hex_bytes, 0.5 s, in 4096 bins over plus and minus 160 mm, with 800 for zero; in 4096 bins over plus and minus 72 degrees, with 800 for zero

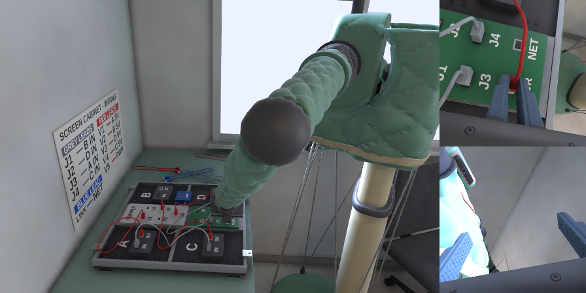R 398 485 1447, -40 -86 -32, -78 14 60, 110. L 35 725 965, 3 80 61, 100 0 -5, 11. Base. Camera 1664, 0 41 91, 100 -1 0

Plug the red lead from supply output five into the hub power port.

80A8027F88008008000007AF7F982B811822805FFF800800800
